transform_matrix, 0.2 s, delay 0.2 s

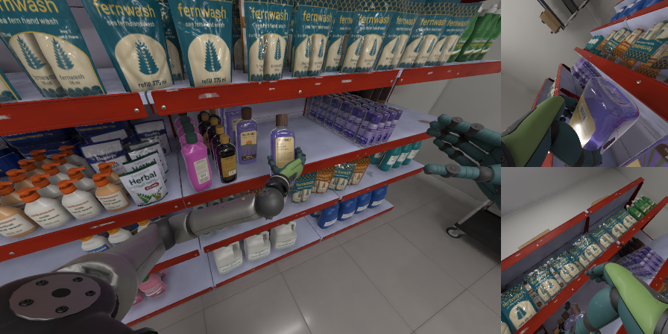R 497 -123 322, 13 99 8, 92 -15 35, 96, tips 15 -12 123, 21 106 124, 4 106 125, -13 107 122, -28 104 102. L 622 175 125, 78 63 7, -63 78 5, 79, tips 17 -2 124, 22 -95 125, 5 -96 125, -12 -94 121, -28 -93 108. Camera 127 41 465, 70 37 -61, 47 -88 0
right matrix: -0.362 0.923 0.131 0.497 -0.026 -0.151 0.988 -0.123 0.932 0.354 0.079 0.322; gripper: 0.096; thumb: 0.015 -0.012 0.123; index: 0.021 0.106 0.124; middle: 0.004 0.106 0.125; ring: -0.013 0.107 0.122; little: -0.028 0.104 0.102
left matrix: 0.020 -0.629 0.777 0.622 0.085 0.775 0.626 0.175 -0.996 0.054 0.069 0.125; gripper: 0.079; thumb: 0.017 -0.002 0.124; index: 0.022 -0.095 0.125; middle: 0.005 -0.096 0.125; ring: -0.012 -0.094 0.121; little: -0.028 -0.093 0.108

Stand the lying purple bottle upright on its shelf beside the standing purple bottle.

right matrix: -0.362 0.923 0.132 0.497 -0.026 -0.151 0.988 -0.123 0.932 0.354 0.079 0.322
left matrix: 0.204 -0.732 0.650 0.595 0.282 0.680 0.677 0.200 -0.938 0.045 0.345 0.128; gripper: 0.064; thumb: 0.014 -0.050 0.115; index: 0.021 -0.069 0.125; middle: 0.005 -0.080 0.124; ring: -0.011 -0.086 0.121
